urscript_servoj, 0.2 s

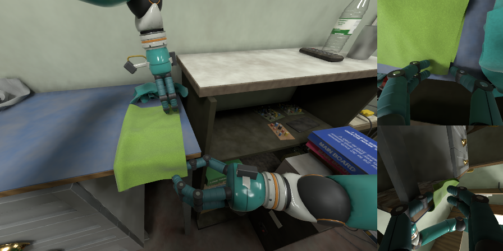R joints 41 48 -84 98 34 26 -73, 341 10 794, 24 96 -11, -95 26 15, 27, tips 0 -22 146, 12 21 147, -12 21 147. L joints 85 29 -82 59 98 -74 -122, 542 58 845, -8 -13 -99, 97 22 -11, 38, tips 0 28 146, 12 -27 147, -12 -27 146. Torso joints 486. Base. Head 0 40. Camera 193 0 1053, 77 0 -64, 0 -100 0
servoj([0.7142, 0.8348, -1.4685, 1.7024, 0.5981, 0.4512, -1.2680]) # right
rq_move(201) # right
set_thumb([0.000, -0.022, 0.146]) # right
set_index([0.012, 0.021, 0.147]) # right
set_middle([-0.012, 0.021, 0.147]) # right
servoj([1.4897, 0.5054, -1.4320, 1.0253, 1.7125, -1.2936, -2.1287]) # left
rq_move(177) # left
set_thumb([0.000, 0.028, 0.146]) # left
set_index([0.012, -0.027, 0.147]) # left
set_middle([-0.012, -0.027, 0.146]) # left
set_torso([0.486])
set_base([0.000, 0.000, 0.0000])
set_head([-0.0004, 0.6987])

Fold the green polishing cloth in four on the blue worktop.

servoj([0.7142, 0.8272, -1.4646, 1.6999, 0.5992, 0.4434, -1.2688]) # right
set_thumb([0.000, -0.023, 0.146]) # right
servoj([1.4861, 0.5025, -1.4325, 1.0215, 1.7095, -1.2899, -2.1307]) # left
